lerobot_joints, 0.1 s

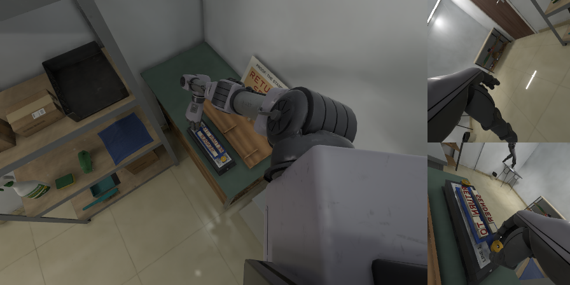R joints 22 40 25 77 -84 -131, 309 -545 858, 2 4 -100, 20 98 5, 24, tips 16 26 124, 22 65 125, 5 65 125, -11 40 66, -27 38 59. L joints -34 4 123 146 57 -149, 277 281 933, -1 34 -94, -92 -37 -13, 96, tips 15 12 123, 26 -105 124, 5 -106 125, -16 -106 122, -40 -102 103. Torso joints 660. Base. Head -83 66. Camera 167 -59 1750, 5 -40 -91, -99 -12 0
{"right_j1.pos": 22.1, "right_j2.pos": 39.9, "right_j3.pos": 24.8, "right_j4.pos": 76.7, "right_j5.pos": -84.3, "right_j6.pos": -131.1, "right_grip.pos": 25, "right_thumb_x.pos": 15.5, "right_thumb_y.pos": 26.1, "right_thumb_z.pos": 124.2, "right_index_x.pos": 22.0, "right_index_y.pos": 64.8, "right_index_z.pos": 125.3, "right_middle_x.pos": 5.0, "right_middle_y.pos": 65.1, "right_middle_z.pos": 125.4, "right_ring_x.pos": -11.3, "right_ring_y.pos": 40.0, "right_ring_z.pos": 66.1, "right_little_x.pos": -27.1, "right_little_y.pos": 37.7, "right_little_z.pos": 59.3, "left_j1.pos": -34.5, "left_j2.pos": 4.4, "left_j3.pos": 123.4, "left_j4.pos": 145.9, "left_j5.pos": 57.2, "left_j6.pos": -149.1, "left_grip.pos": 100, "left_thumb_x.pos": 15.1, "left_thumb_y.pos": 12.0, "left_thumb_z.pos": 123.1, "left_index_x.pos": 25.9, "left_index_y.pos": -105.4, "left_index_z.pos": 124.4, "left_middle_x.pos": 5.0, "left_middle_y.pos": -106.2, "left_middle_z.pos": 125.3, "left_ring_x.pos": -16.1, "left_ring_y.pos": -106.2, "left_ring_z.pos": 121.7, "left_little_x.pos": -39.7, "left_little_y.pos": -102.0, "left_little_z.pos": 103.2, "t1.pos": 660.0, "forward.pos": 0.0, "left.pos": 0.0, "turn_left.pos": 0.0, "pan.pos": -83.0, "tilt.pos": 65.9}

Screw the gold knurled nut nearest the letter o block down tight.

{"right_j1.pos": 20.1, "right_j2.pos": 39.8, "right_j3.pos": 28.3, "right_j4.pos": 76.8, "right_j5.pos": -84.9, "right_j6.pos": -129.4, "right_grip.pos": 8, "right_thumb_x.pos": 15.5, "right_thumb_y.pos": 37.1, "right_thumb_z.pos": 122.2, "right_index_x.pos": 22.1, "right_index_y.pos": 63.8, "right_index_z.pos": 124.3, "right_middle_x.pos": 5.0, "right_middle_y.pos": 63.1, "right_middle_z.pos": 124.4, "right_ring_x.pos": -11.3, "right_ring_y.pos": 40.0, "right_ring_z.pos": 64.1, "right_little_x.pos": -27.1, "right_little_y.pos": 37.7, "right_little_z.pos": 59.1, "left_j1.pos": -34.5, "left_j2.pos": 4.7, "left_j3.pos": 123.5, "left_j4.pos": 146.1, "left_j5.pos": 57.4, "left_j6.pos": -149.1, "left_grip.pos": 100, "left_thumb_x.pos": 15.0, "left_thumb_y.pos": 12.0, "left_thumb_z.pos": 123.1, "left_index_x.pos": 25.9, "left_index_y.pos": -105.4, "left_index_z.pos": 124.4, "left_middle_x.pos": 5.0, "left_middle_y.pos": -106.2, "left_middle_z.pos": 125.3, "left_ring_x.pos": -16.1, "left_ring_y.pos": -106.4, "left_ring_z.pos": 121.7, "left_little_x.pos": -39.7, "left_little_y.pos": -102.0, "left_little_z.pos": 103.2, "t1.pos": 659.6, "forward.pos": -0.1, "left.pos": -0.2, "turn_left.pos": 0.0, "pan.pos": -83.0, "tilt.pos": 65.9}
